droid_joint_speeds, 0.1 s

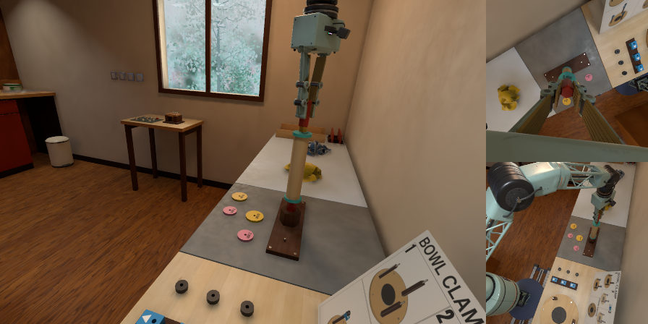R joints 41 47 69 0 64 -96, 743 -624 420, 0 0 -100, -82 57 0, 27. Torso joints 288. Base. Camera 0 -654 516, 90 26 -36, 30 -95 5

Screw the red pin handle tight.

[0.00, 0.00, 0.00, 0.00, 0.00, 1.55, 0.90, 0.000, 0.000, 0.000, 0.00]
